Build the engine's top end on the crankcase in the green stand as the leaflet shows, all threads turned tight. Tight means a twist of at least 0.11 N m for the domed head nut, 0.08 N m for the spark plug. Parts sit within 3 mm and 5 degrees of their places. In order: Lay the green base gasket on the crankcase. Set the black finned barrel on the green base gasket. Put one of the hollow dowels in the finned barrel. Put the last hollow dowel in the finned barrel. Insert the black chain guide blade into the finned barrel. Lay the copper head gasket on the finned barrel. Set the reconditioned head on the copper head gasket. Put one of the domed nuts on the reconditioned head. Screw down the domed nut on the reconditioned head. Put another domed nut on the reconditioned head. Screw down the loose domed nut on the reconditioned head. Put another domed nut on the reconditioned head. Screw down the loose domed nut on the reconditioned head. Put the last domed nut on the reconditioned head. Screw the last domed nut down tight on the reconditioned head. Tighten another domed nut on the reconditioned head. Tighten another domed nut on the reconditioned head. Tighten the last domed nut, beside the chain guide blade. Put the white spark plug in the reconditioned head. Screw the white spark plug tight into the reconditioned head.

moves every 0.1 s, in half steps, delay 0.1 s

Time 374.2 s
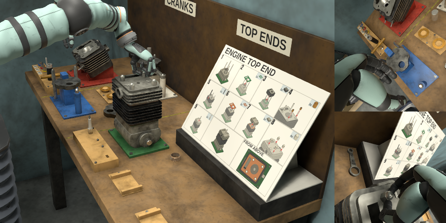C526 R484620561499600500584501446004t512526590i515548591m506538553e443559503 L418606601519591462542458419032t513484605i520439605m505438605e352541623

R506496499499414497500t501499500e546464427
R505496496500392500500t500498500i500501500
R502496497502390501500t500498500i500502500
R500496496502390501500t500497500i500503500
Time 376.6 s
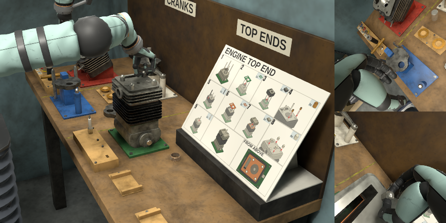C526 R485620561499600500586500550003t514527590i515549591m505536556e458561476 L419606601519591462542458419032t513484605i520439605m505438605e352541623

R498496499499610497500
R498494499499610497500
R498494499498610496500m500501499
R498494499497592498500
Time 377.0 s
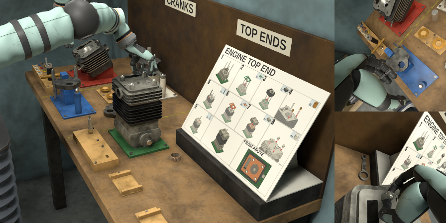C526 R485620561499600501595501469004t514527590i516549591m505536554e448558496 L418606601519591462542458419032t513484605i520439605m505438605e352541623

R498494499498550499500
hold
hold
hold
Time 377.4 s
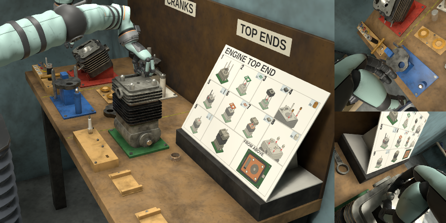C526 R484620561500600500574500432004t513527590i516549592m505537553e439564508 L419606602519591462542458419032t513484605i520439605m505438605e352541623

R499498497500500500500
hold
hold
hold
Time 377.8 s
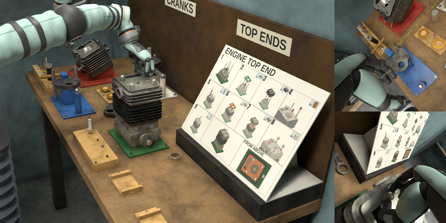C526 R484620561500600500574500432004t513527590i516549591m505537553e439564508 L418606602519591462542458419032t513484605i520439605m505438605e352541623

Rt502506498i501494497m500500499
R501496498500494500500t500502499i500498499m500500499
R504496498500460500500t500499500i500501500m500500501
R504496498500424500500t500498500i500501500m500500501
R503496495500406500500t500498500i500502500
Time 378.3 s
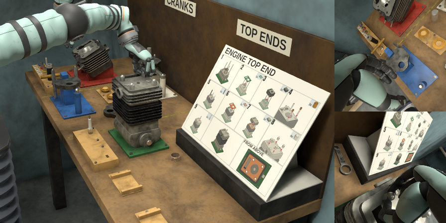C526 R485620561500600500582500442005t513526590i516550591m505537553e442562504 L418606602519591462542458419032t513484605i520439605m505438605e352541623

R502496494500404500500t500497500i500502500
R500494496500404500500t499496500i499503500
R502494497502404501500i500503500
R501496498502402501500t501500500i499503500m500499503
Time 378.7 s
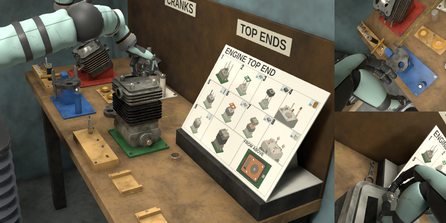C526 R485620561500600500600500510010t513522590i515552592m505537554e454559486 L419606602519591462542458419032t513484605i520439605m505438605e352541623

R503496499500402500500m500500505
R503496499500404500500m500500505
R501496498500404500500i500501500m500500505
R502498497500404500500m500500504
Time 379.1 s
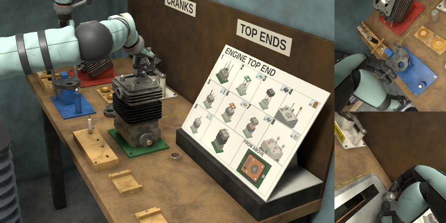C526 R485620562500600499567500574011t514522590i514555592m505537558e460566471 L419606602519591462542458419032t513484605i520439605m505438605e352541623

R503498499500404500500t500502500i500497500
R500496500502404501500t500505500i500495500
R497498501502406501500
R497498501501408498500i501496500
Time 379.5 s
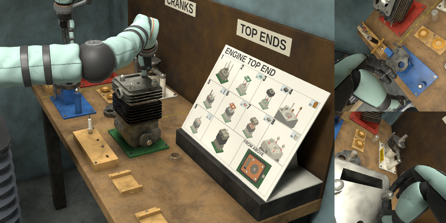C526 R486620562500600499501501600008t514524590i515553592m505537562e461577471 L419606601519591462542458419032t513484605i520439605m505438605e352541623

R497496501501416498500
R496496500500468500500t501499499i501497498
R496498495498536499500t501502498i501494496m500500498e517496459
R499498490499576497500t501504498m500500497
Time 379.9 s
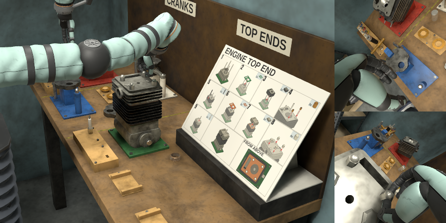C526 R485620563500600500452500587005t514526590i515550592m505537562e456580485 L419606602519591462542458419032t513484605i520439605m505438605e352541623

R498498489501594498500t501506498i500496499
R498496492503606499500i501495498m500500497
R496496495503610499500t502506497i501494497
R493496496503610499500t502506497m500500497
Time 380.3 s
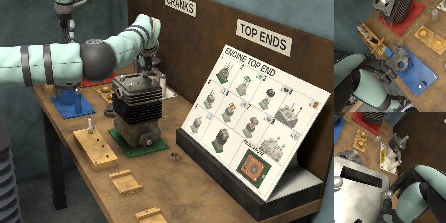C526 R486620562501600499517501598004t514527589i515549591m506537559e461573469 L419606601519591462542458419032t513484605i520439605m505438605e351541623

R494496498503610499500t502509497i501491497
R494496498501610498500m500500498
R496496500501610498500m500500498e467458583
R497498501501610498500t503509496i502492495m500500498
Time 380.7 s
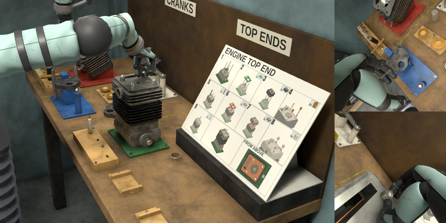C526 R485620561500600500584500553003t513527590i515549592m506537556e458561475 L419606601519591462542458419032t513484605i520439605m505438605e352541623

R497498501499610497500
R497498501498610499500t503508496i501494496m500501498
R499496502499610497500t504507497i501495497
R501496503499590497500t503505498i501496498
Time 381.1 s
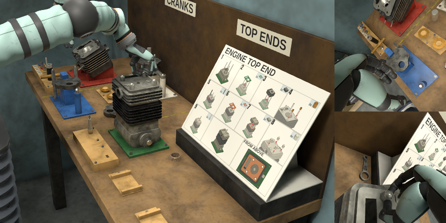C526 R485620560499600500596501473004t512526590i516548591m506537554e448557495 L418606601519591462542458419032t513484605i520439605m505438605e352541623

R503496502499510497500t501502500i500499500m500499501
R506496499499430497500t500499500i500501500
R503496495500396500500
R502496494500390500500t499498500i500502500
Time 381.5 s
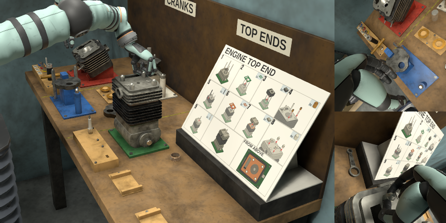C526 R485620562500600499593500463005t513525591i515549592m506537553e446558498 L419606602519591462542458420032t513484605i520439605m505438605e352541623

R500496496503390499500t499498500i500502500e550512406
R501496498502390501500t499496500i500504500
R500496500500390500500t500497499
R500496500502390501500t500500499i500503500
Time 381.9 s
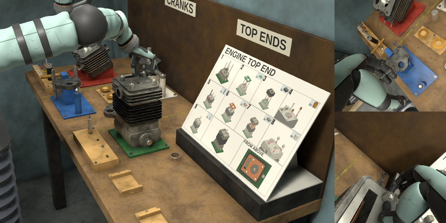C526 R485620561500600499590501544009t512523591i515552592m506537554e457559478 L419606602519591462542458419032t513484605i520439605m505438605e352541623

R503496499502388501500t501501500i499503500m500500504
R503496499503390499500t503503501i500496500m500500509
R500496500503390499500t503504501
R499496502502392501500t501505500i500495500
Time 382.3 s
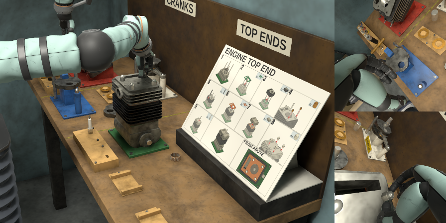C526 R485620562501600499527501596011t513522590i515554592m506536558e461571469 L419606602519591462542458419032t513484605i520439605m505438605e352541623

R497498501502402501500i500500499
R496498500500412500500i500500499
R497496498501454498500
R495496497501522498500t501500499i501495499m500500499
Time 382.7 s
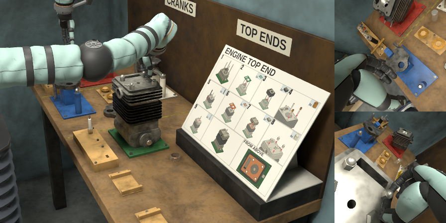C526 R486620562500600500454500589005t514527591i515552592m506537563e457579484 L419606602519591462542458419032t513484605i520439605m505438605e352541623

R497496493498570499500t501504497i501492497m500500497e528488426
R498498492500592500500t501508496i501491496
R500498493501604498500m500500497
R500496493501608498500t501508497i502491496m500500497
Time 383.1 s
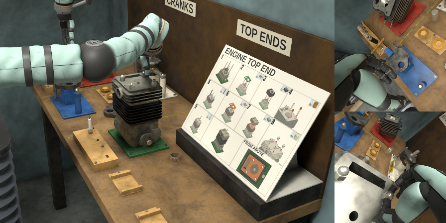C526 R485620562500600499493501600004t514527590i515549591m506537560e460576472 L419606602519591462542458419032t513484605i520439605m505438605e351541623

R497496493503610499500
R496498495503610499500m500500497
R498498496501610498500e473444561
R498496496501610498500m500500497
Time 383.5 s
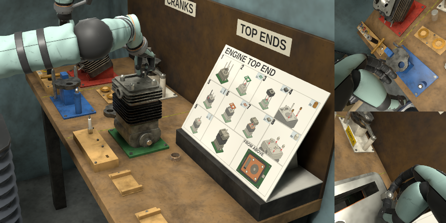C526 R485620561500600500569500573003t514527590i516550592m506537557e459561471 L419606602519591462542458419032t513484605i520439605m505438605e352541623

R497496498499610497500
R497496498498610499500
R498496499498610499500i501491495m500501498
R498496499499610497500
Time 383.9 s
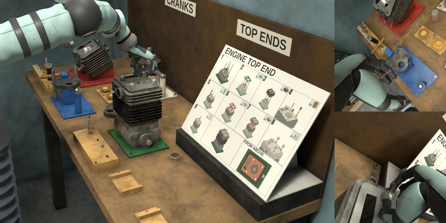C526 R485620561499600500600501498004t514527590i516549592m506537554e451554489 L418606602519591462542458419032t513484605i520439605m505438605e352541623

R498496499499606497500
R500496500499568497500
R500496500499524497500
R499496497500506500500
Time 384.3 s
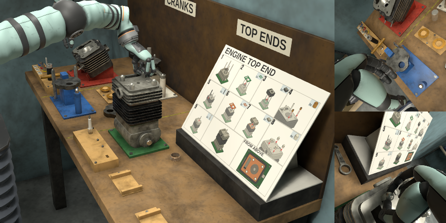C526 R484620561500600500575500434004t513526590i517548592m506538553e439562508 L418606602519591462542458419032t513484605i520439605m505438605e352541623

hold
hold
Rt503507497i500493496
R499496497498492499500t501503499i500497499
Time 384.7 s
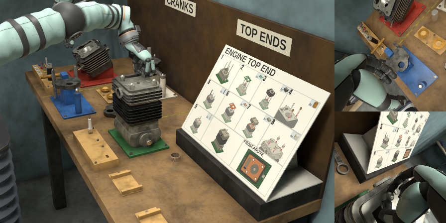C526 R484620561500600500573500432004t513526590i517548592m506538553e438563509 L419606602519591462542458419032t513484605i520439605m505438605e352541623

R501496498498460499500t500499500i500501500
R502498497500424500500
R503498495500406500500t500498500i501502500
R502496497500404500500t499497500i500502500e550482418
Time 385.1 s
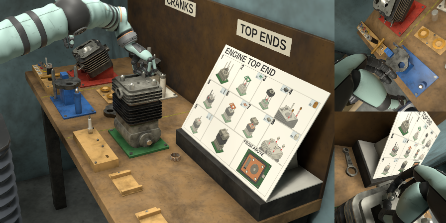C526 R485620561500600499590499457006t513525590i517550592m506538553e444557501 L419606602519591462542458419032t513484605i520439605m505438605e352541623

R502494497502404501500t499495500i500506499m500500501
R499496497501404503500t500495500i498506500m500499504
R501496498500404500500t501498500m500498506
R503496499500404500500t502501500i498502500m500499506e530532434
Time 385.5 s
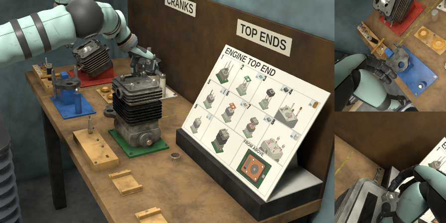C526 R485620561500600499596500528013t512520590i517555591m506538554e455556482 L419606602519591462542458419032t513484605i520439605m505438605e352541623

R501496498502402501500t501502500m500500505
R501496498502404501500t501502500m500500504
R503496499500404500500
R502496501500404500500t501502500i500497500
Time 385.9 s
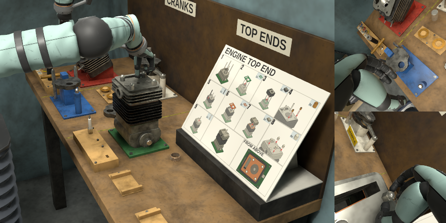C526 R485620562500600499552501585013t514521590i515557591m506536561e460563470 L419606602519591462542458419032t513484605i520439605m505438605e352541623

R500498500502404501500t500504500i500495500
R497498501502404501500t500504500
R497498501500410500500i500495500
R497496501500416500500t500502500i500495500
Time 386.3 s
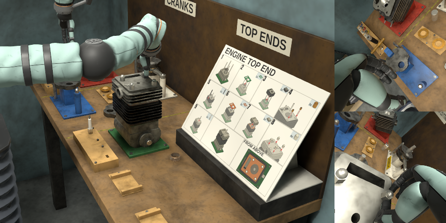C526 R486620562500600499482501598008t514525590i515553591m506536562e460577474 L419606601519591462542458419032t513484605i520439605m505438605e352541623

R496498500500466500500t500502500
R496498495498536499500t500502500i500501500
R498496492499576497500t501502499i501497499e529500417
R496496491501596498500t501506497i501493496m500500498
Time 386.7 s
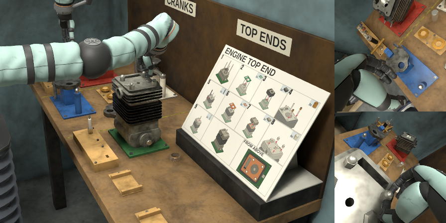C526 R486620563500600499462501592004t514526591i515550592m506536562e458578481 L419606602519591462542458420032t513484605i520439605m505438605e352541623

R497498493501606498500t502510494i502488493m500500497
R499498494501610498500t501510495
R496496495503610499500t502511495i503487493m500500497
R496496495503610499500
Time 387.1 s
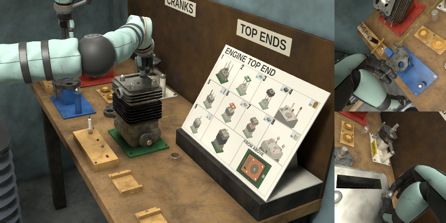C526 R486620562500600498537501593003t514527590i515549591m506536560e461569469 L419606601519591462542458419032t513484605i520439605m505438605e351541623

R496496495501610498500t502511495m500500497
R497496498501610498500
R497496498499610497500
R497496498499610497500m500500497
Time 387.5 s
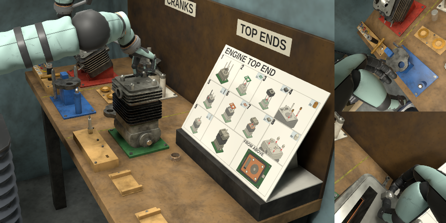C526 R485620561499600500594501535003t515527590i515549592m506536556e457559479 L419606601519591462542458419032t513484605i520439605m505438605e352541623

R498496499499610497500t501508496i502491495m500500498
R498496499499610497500t500503499i500497499m500500501
R497496501499600497500t501500500i500501500
R497496501499558497500t502499500i500502500
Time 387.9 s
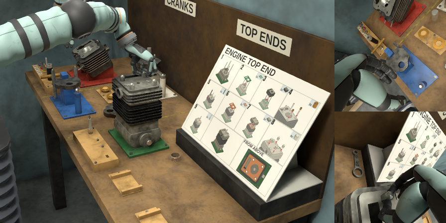C526 R485620561500600500589500454004t513526590i515548592m506536555e445560500 L418606602519591462542458419032t513484605i520439605m505438605e352541623

Rt502498500i500502500
R499496494501504498500t501497500i500502499
Rt500494500i499506499m500500501
Ri499506500m500500503
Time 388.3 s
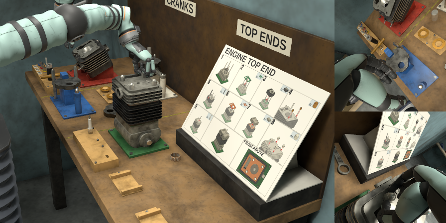C526 R485620562500600500574500433008t514524591i515551592m506536556e439564508 L419606602519591462542458419032t513484605i520439605m505438605e352541623

Rt500499500m500500504
Rt500502500i500501500m499500504
R500496496
Rm500500502
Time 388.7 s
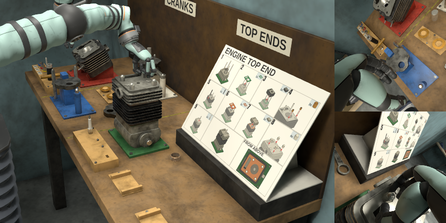C526 R484620561501600500574500432013t514521591i514557592m506536560e439564508 L419606602519591462542458419032t513484605i520439605m505438605e352541623

hold
hold
hold
R496498495
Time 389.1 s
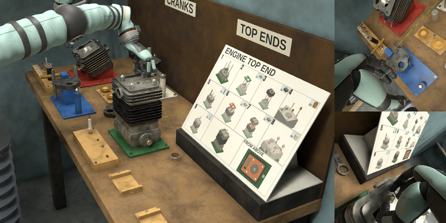C526 R485620561501600500574500432012t514522590i514557591m506536562e439564508 L419606602519591462542458419032t513484605i520439605m505438605e352541623

R494500494499492502500
R499500494499454502500
R502498494500412500500e555458421
R502496494502394501500
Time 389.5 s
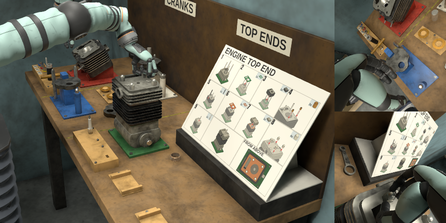C526 R485621561500600499588499453012t514522590i514557591m506536562e443561504 L419606602519591462542458419032t513484605i520439605m505438605e352541623

R500494496502392501500
R499496497502392501500
R500498500501390503500
R502498501501390503500
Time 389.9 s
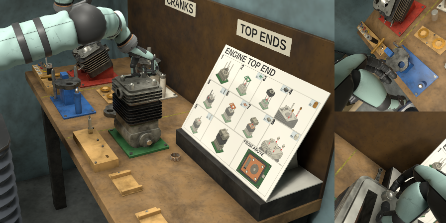C526 R485620561500600499594500533012t514522590i514557591m506536562e455558483 L419606601519591462542458419032t513484605i520439605m505438605e352541623

R502498501502390501500
R501496498502390501500
R501496498502392501500t500502500i500497500
R500498500502392501500t501504500i501495500
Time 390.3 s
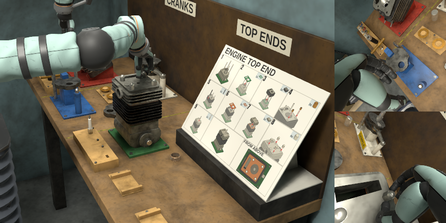C526 R485620561500600498538501592012t514522590i514557591m506536562e461568469 L419606602519591462542458419032t513484605i520439605m505438605e352541623

R499498502502392501500t501504500
R499498502502400501500i501495500
R497498501502408501500t500502500i499501500
Rt500502500
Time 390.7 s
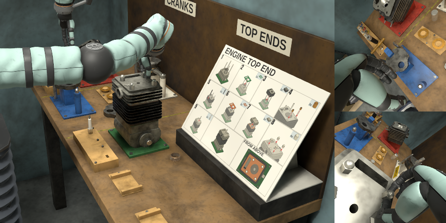C526 R486620562500600499463501593006t515526591i515552592m506536562e459579477 L419606602519591462542458419032t513484605i520439605m505438605e352541623

R495498497498522499500t500502500
R497496493498574499500t500502498i501494498e530488419
R499496490501596498500t501507496i502489496m500500498
R500498493501606498500t501510494i502487494m500500497
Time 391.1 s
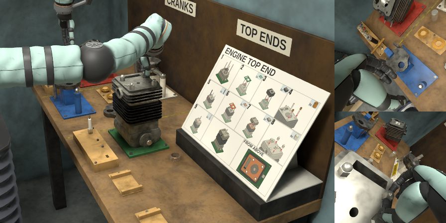C526 R485620562500600499485501599004t515527590i515552591m506536562e459578476 L419606602519591462542458419032t513484605i520439605m505438605e352541623

R499498494501608498500
R497498493501608498500t502510496i502488494m500500497
R496498495500610500500t503510496m500500497
R495496497501610498500
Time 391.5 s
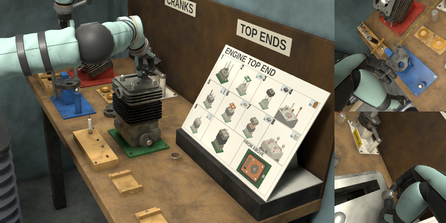C526 R485621561499600499562501578002t512528589i515550591m506536558e460565469 L419606602519591462542458419032t513484605i520439605m505438605e352541623

R494496498499610497500m500500497
R494494498499610497500t503507497i502492496m500500498e457468594
R494494501499610497500t501502499i500498499m500500501
R495494504497610498500t500499500i500503501
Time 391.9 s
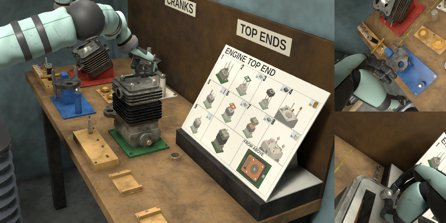C526 R485621560499600501600501506000t512529589i516548590m506536555e454556484 L419606601519591462542458419032t513484605i520439605m505438605e352541623

R495494504497610498500t501498500i499504501
R495494504497602498500t501497501i499504501
R495494504498562499500t502497501i499504500
R497496501t503495501i499504500
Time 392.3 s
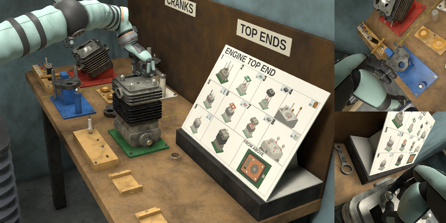C526 R484620561500600500577500436005t510526590i515552591m506536557e441560505 L418606602519591462542458419032t513484605i520439605m505438605e352541623

Rt501497500
Rt502499500i500503500m500500502
Rt502500500m500500504
hold
